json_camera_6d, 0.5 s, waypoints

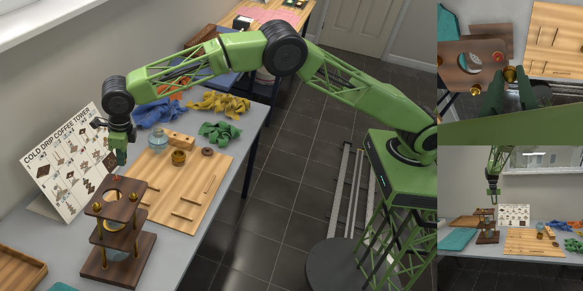R -301 52 1203, -11 77 63, 0 -63 78, 22. Base. Camera 1189, 10 -77 -63
{"arm": {"position": [-0.301, 0.052, 1.203], "rotation": [-0.994, -0.087, -0.066, 0.003, -0.629, 0.777], "gripper": 0.022}, "base": [0.000, 0.000, 0.000]}

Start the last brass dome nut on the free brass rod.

{"arm": {"position": [-0.301, 0.051, 1.204], "rotation": [-0.994, -0.087, -0.066, 0.003, -0.628, 0.778], "gripper": 0.000}, "base": [0.012, 0.034, -0.006]}
